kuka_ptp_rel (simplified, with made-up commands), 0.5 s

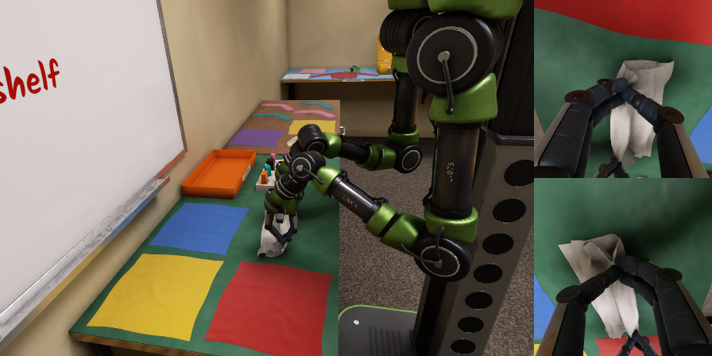R joints -32 -11 125 -20 -80 -150, 401 -67 50, -1 1 -100, -100 3 1, 0, tips 0 -9 144, 12 4 146, -12 2 146. L joints -26 -14 128 -18 -78 -153, 398 102 47, -1 0 -100, 100 4 0, 0, tips 0 6 146, 12 -3 146, -12 -4 148. Torso joints 599. Base. Camera 252 822 614, 22 -86 -46, -98 -21 -6

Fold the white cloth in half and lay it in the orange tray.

L: PTP_REL {A1 -0.28, A2 -1.04, A3 -1.55, A4 -0.38, A5 2.37, A6 1.12}
